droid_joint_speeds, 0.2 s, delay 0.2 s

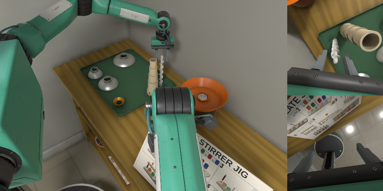R joints 98 50 -84 124 -79 98 -106, 460 -198 354, 0 0 -100, 0 -100 0, 110. L joints 98 50 -114 72 -76 74 -86, 686 434 193, -1 -5 -100, -97 26 -1, 42. Torso joints 759. Camera 332 -462 878, 19 68 -71, 96 -29 -2

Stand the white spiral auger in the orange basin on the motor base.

[0.00, 0.00, 0.00, 0.00, 0.00, 0.00, 0.00, 0.00, -0.04, -0.01, -0.01, 0.00, -0.03, -0.04, 0.01, 0.62, 0.000]
